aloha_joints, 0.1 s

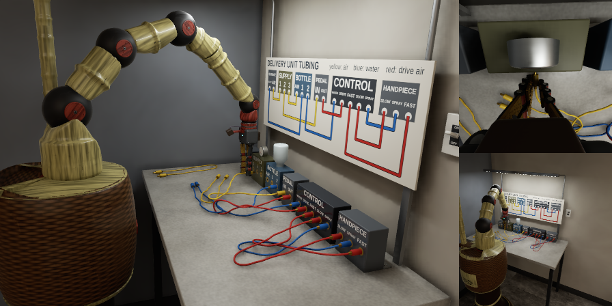R joints -21 42 20 73 0 45 21, 679 252 60, 0 0 -100, 0 -100 0, 13. Torso joints 257. Base. Camera 128 -1084 516, 32 91 -26, 94 -33 2
[-0.369, 0.731, 0.350, 1.271, 0.001, 0.786, 0.365, 0.10, 0.257, 0.000, 0.000, 0.000]

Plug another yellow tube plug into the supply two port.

[-0.368, 0.733, 0.348, 1.266, 0.001, 0.790, 0.364, 0.00, 0.257, 0.000, 0.000, 0.000]
